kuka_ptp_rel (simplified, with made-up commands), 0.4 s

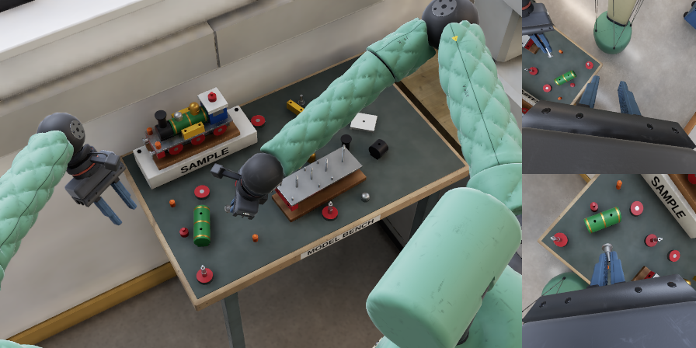R joints 98 41 -118 124 -123 61 50, 685 -98 148, 39 11 -92, 65 -73 19, 7. L joints 113 37 -118 96 134 -88 59, 730 153 348, -49 -13 -86, -20 98 -4, 35. Torso joints 804. Base. Camera -73 438 1552, 45 -37 -81, -67 -74 -4

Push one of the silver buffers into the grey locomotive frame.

R: PTP_REL {A1 -3.97, A2 4.52, A3 4.18, A4 5.91, A5 -15.92, A6 0.53, A7 16.75}
R: GRIP(0.0)
L: PTP_REL {A1 -6.12, A2 -6.96, A3 0.88, A4 -4.22, A5 5.80, A6 2.20, A7 3.62}
